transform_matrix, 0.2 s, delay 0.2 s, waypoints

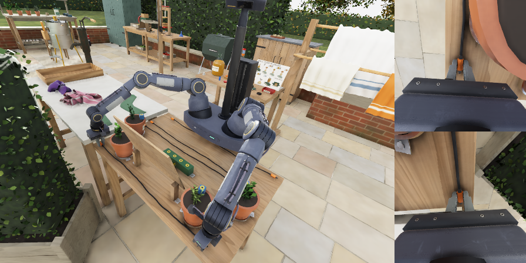R 628 -438 13, 0 -14 -99, 100 0 0, 15. L 621 381 13, 0 -14 -99, -100 -1 0, 15. Base. Camera 929 543 759, -64 -51 -57, -67 74 8
right matrix: -0.003 1.000 0.000 0.628 0.990 0.003 -0.138 -0.438 -0.138 0.000 -0.990 0.013; gripper: 0.015
left matrix: 0.007 -1.000 0.001 0.621 -0.990 -0.007 -0.138 0.381 0.138 0.000 -0.990 0.013; gripper: 0.015
base: 0.000 0.000 0.000

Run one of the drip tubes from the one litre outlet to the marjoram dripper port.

right matrix: -0.002 1.000 -0.005 0.632 0.990 0.001 -0.138 -0.437 -0.138 -0.005 -0.990 0.031; gripper: 0.000
left matrix: -0.003 -1.000 -0.001 0.626 -0.989 0.003 -0.145 0.379 0.145 0.001 -0.989 0.032; gripper: 0.000
base: 0.001 0.000 0.000
